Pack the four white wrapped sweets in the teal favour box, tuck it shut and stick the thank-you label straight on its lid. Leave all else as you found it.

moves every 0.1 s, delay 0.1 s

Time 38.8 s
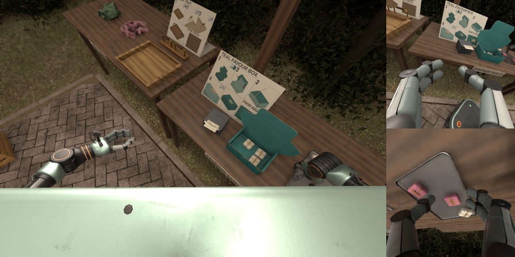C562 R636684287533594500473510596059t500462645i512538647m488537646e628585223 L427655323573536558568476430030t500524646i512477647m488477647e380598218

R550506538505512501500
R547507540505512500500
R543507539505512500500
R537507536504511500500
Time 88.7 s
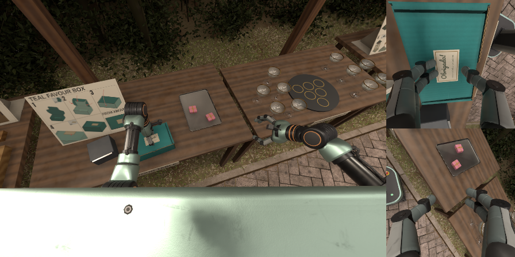C562 R571650330457576550522455587057t500462645i512537647m488536647e624593228 L444683332503600493531492405045t500529646i512464648m488471647e442627256

L487503490i500505500m500503499
L483503493i500506500m500499500
L485502497499500500500i500506500
L489502503i500504500
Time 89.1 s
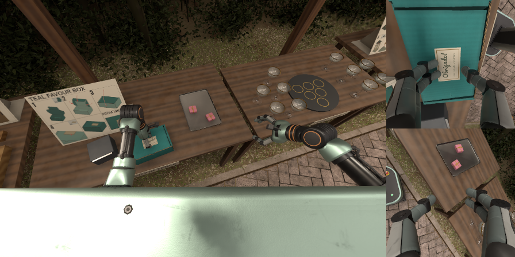C562 R571650331457576550522455587057t500462645i512537647m488536647e624593228 L439683329503600492531492405040t500529646i512471647m488473646e438627255

L492501507
L494501509
L496501508i500498500
hold
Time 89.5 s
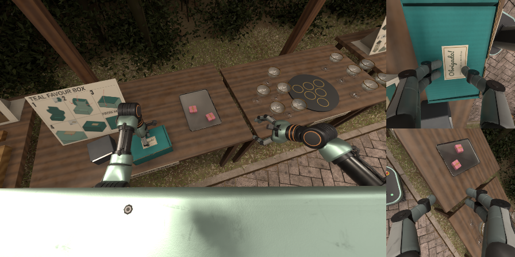C562 R571650331457576550522455587057t500462645i512537647m488536647e624593228 L437683333503600492531491405037t500529646i512476646m488474646e436627258

Li500495501m500497501
Li500495501m500496501
Li500494501
L499498499i500494501m500495501
L499496500i500494501
L501495493500499500500i500497500m500498500
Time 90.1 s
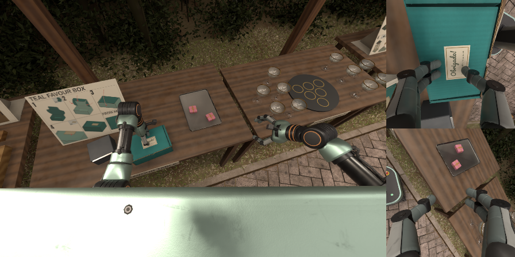C562 R571650331457576550522455587057t500462645i512537647m488536647e624593228 L437683333503600492531491405041t500529646i512471647m488471647e436626258

L505495479500497500500i500501500m500501500
L508497468500495499500
L509500464500494499500i500502500m500502500
L506503471500495500500
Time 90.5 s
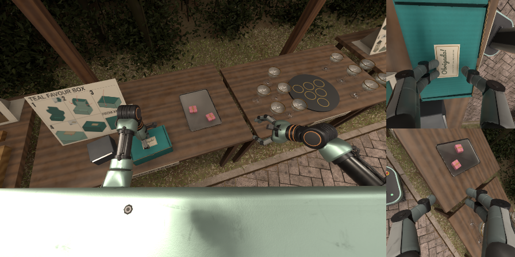C562 R571650330458576550522455587057t500462645i512537647m488536647e625593228 L440681324504600492536491407041t500529646i512471647m488471647e438628248

L503505484
L501504496
L500502500
hold
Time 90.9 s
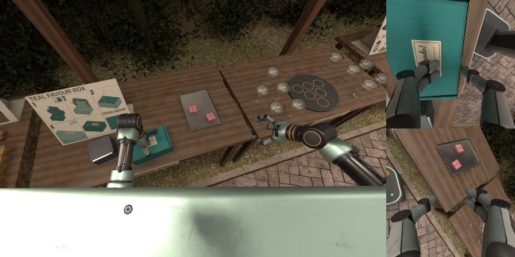C562 R571650331457576550522455587057t500462645i512537647m488536647e624593228 L441683319504600492539491408040t500529646i512472647m488472647e440629244

hold
hold
hold
L499500499
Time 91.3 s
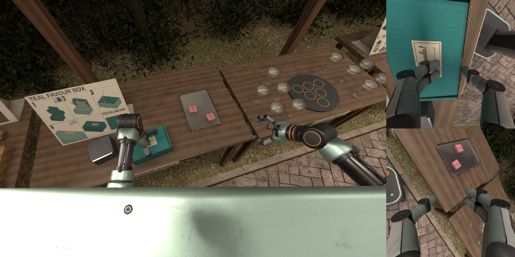C562 R571650331457576550522455587057t500462645i512537647m488536647e624593228 L441683319504600492539491408040t500529646i512472647m488472647e440629244

L498500499
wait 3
L499501499
L500501499
L500502499
L499502500
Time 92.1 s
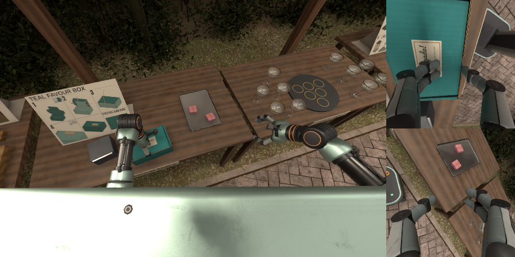C562 R571650331457576550522455587057t500462645i512537647m488536647e624593228 L441683319504600492539491408040t500529646i512472647m488472647e439629244

L498501503500500500500m500499500
L497501507i500499500
L495501511
L494501512
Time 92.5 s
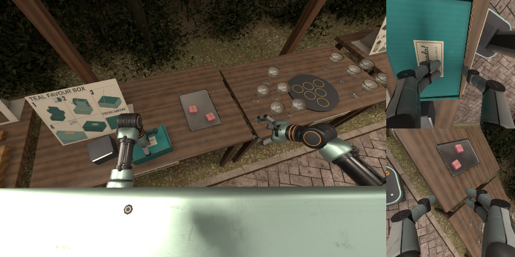C562 R571650331457576550522455587057t500462645i512537647m488536647e624594229 L440683321503600492539491408038t500529646i512474646m488474646e439629247

L494501512i500497501m500497501
L495501510i500496501m500496501
L499501509i500495501m500495501
L505502507
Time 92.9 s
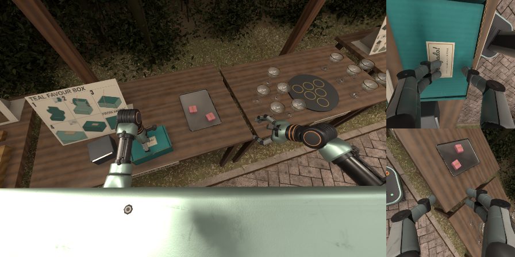C562 R571650331457576550522455587057t500462645i512537647m488536647e624593228 L439683326503600492539491408038t500529646i512475646m488475646e437628251

L510501506i500495501m500494502
L512501505
L512502501i500496502
L509502496i500497501m500496501
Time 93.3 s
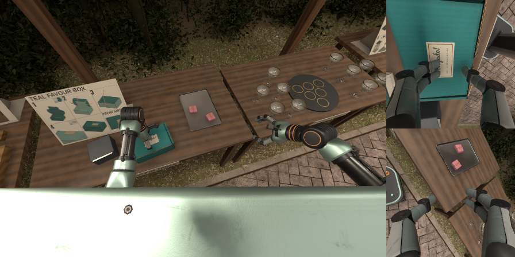C562 R571650331458576550522455587057t500462645i512537647m488536647e624593228 L443683328503600492539492408041t500529646i512471646m488472647e442628253

L507502490
L505502487
L505502485i500501501
L505502485i500502500m500502500
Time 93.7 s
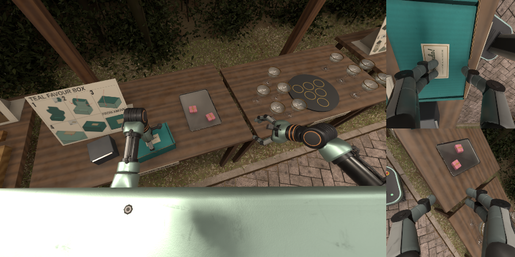C562 R571650331457576550522455587057t500462645i512537647m488536647e624593228 L445683325503600493539492408044t500529646i512469647m488468647e444628249

L504502488m500503500
L502502491i500503500m500503500
Li500503500m500504500
L500501497i500503500
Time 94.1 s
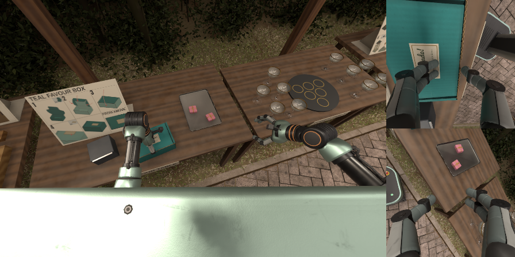C562 R571650331457576550522455587057t500462645i512537647m488536647e624593228 L447683322503600493539492408043t500529646i512470647m488469647e446628246

Lm500504500
hold
hold
L500498499500499500500i500502499
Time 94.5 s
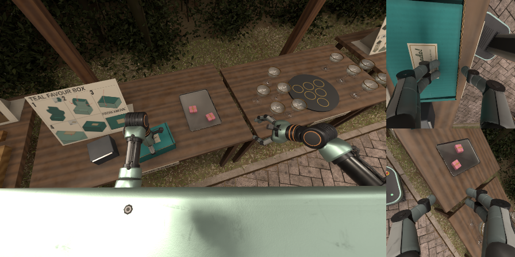C562 R571650331457576550522455587057t500462645i512537647m488536647e624593228 L447683321503600493539492408040t500529646i512472647m488473647e446628246

L502497501499497499500m500499500
L507497506i500501500
L511499511i500499500
L510503508
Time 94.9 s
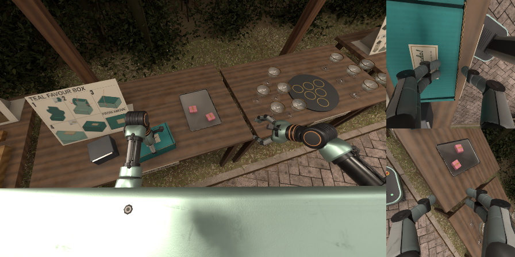C562 R571650331458576550522455587057t500462645i512537647m488536647e624593228 L448683322504600492541491409039t500529646i512473646m488473647e447628248

L505505504
L500504500
hold
L499499499i500498501m500497501
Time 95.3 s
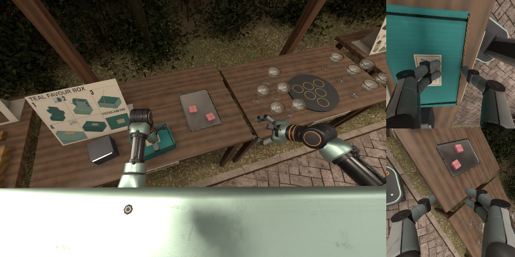C562 R571650331457576550522455587057t500462645i512537647m488536647e624593228 L451684325504600492541491409039t500529646i512473646m488474646e449628251

L499496500
L496496506
L494499510m500499500
L495502508
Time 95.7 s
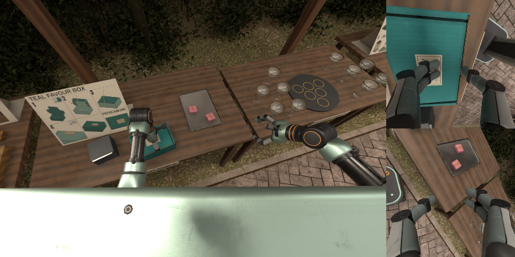C562 R571650331457576550522455587057t500462645i512537647m488536647e624593228 L450683327504600492541491409041t500529646i512472647m488472647e448627253

L497505502
hold
hold
L499500499
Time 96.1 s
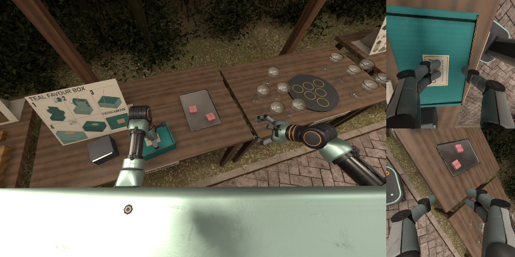C562 R571650331457576550522455587057t500462645i512537647m488536647e624593228 L449683329504600492541491409039t500529646i512473646m488473646e447627254

L498497501
L496497506
L494499510
L495502507
